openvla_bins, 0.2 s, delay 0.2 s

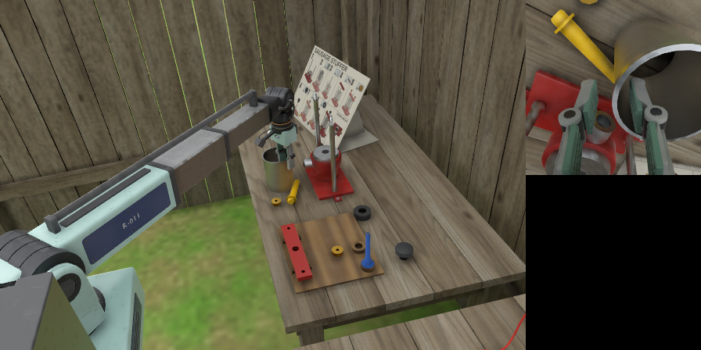R 77 -43 1483, 13 81 58, -64 -38 67, 30. Base. Camera 936, -13 -81 -57

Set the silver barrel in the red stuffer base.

128 128 128 128 128 128 6 128 128 128
